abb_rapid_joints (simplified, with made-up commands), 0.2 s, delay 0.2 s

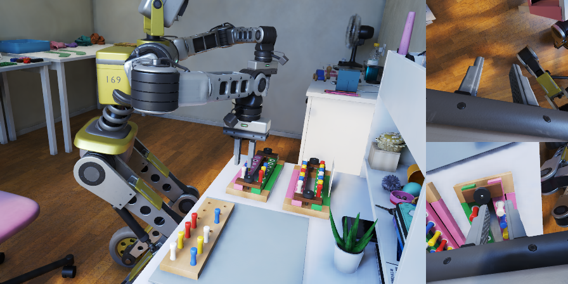R joints 111 81 -112 131 -89 86 -18, 319 -306 90, 1 1 -100, -92 38 0, 23. L joints 105 37 -92 104 104 -94 -168, 418 127 182, 0 0 -100, -83 -56 0, 39. Torso joints 227. Base. Camera 199 -1128 448, 4 94 -35, 100 -2 5
T_ROB_R: MoveAbsJ [110.9,80.5,-112.5,130.7,-88.6,85.8,-18.2], v10, fine, tool0;
T_ROB_R: g_MoveTo 23.3;
T_ROB_L: MoveAbsJ [105.2,36.9,-91.7,104.2,103.7,-94.3,-168.3], v10, fine, tool0;
T_ROB_L: g_MoveTo 39.1;
Set_torso [227.1];
Set_base [0.0,0.0,0.0];

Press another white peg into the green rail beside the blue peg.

T_ROB_R: MoveAbsJ [115.0,101.6,-113.6,127.7,-93.1,93.5,-40.6], v500, fine, tool0;
T_ROB_L: MoveAbsJ [105.0,36.9,-91.9,104.3,103.5,-94.1,-168.2], v10, fine, tool0;
Set_torso [229.5];
